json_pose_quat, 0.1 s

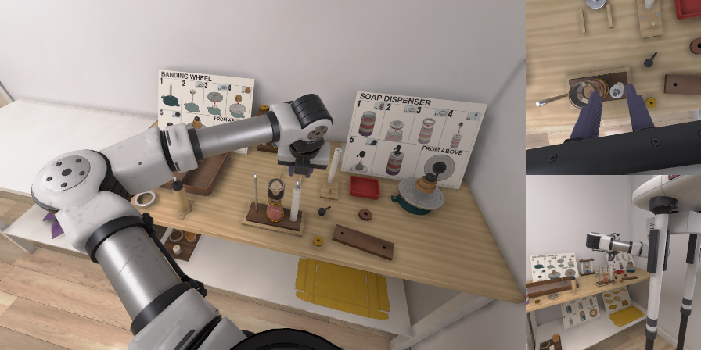R 725 32 225, 37 2 -93, 7 -100 0, 31. Base. Head 13 44. Camera 250 19 661, 70 17 -69, 23 -97 0
{"arm": {"position": [0.725, 0.032, 0.225], "rotation": [0.005, -0.982, -0.036, -0.187], "gripper": 0.031}, "base": [0.000, 0.000, 0.000], "head": [0.233, 0.768]}

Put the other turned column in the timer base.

{"arm": {"position": [0.729, 0.030, 0.225], "rotation": [0.005, -0.982, -0.034, -0.187]}, "head": [0.231, 0.768]}
